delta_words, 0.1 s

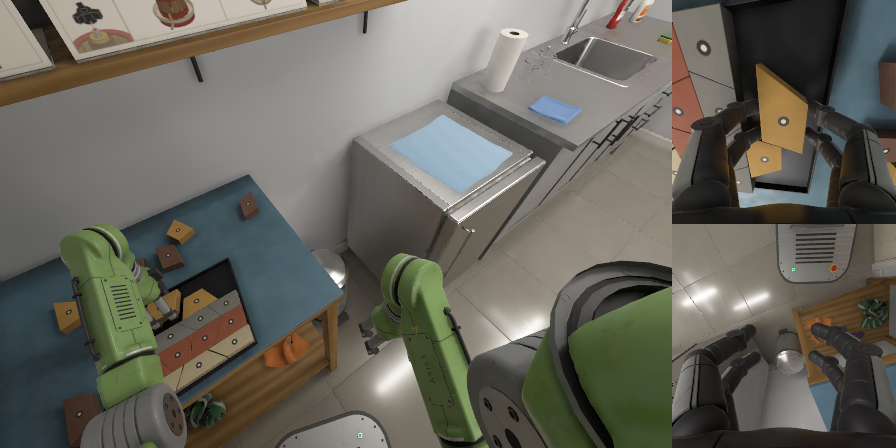R 116 663 209, 0 100 0, -96 0 -28, 60, tips 18 -38 146, 18 38 147, -18 38 147, -18 -38 147. L -420 688 286, 0 100 0, -59 0 81, 46, tips 19 30 146, 18 -32 146, -18 -32 146, -18 30 146. Base. Camera 729, 0 79 62, 100 0 0

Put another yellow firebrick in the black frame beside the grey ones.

R right 0 close 1t500500500i500499500m500499500r500501500 L down 11 tipaway 0 close 12i500500500m500500500r500500500 B500500500
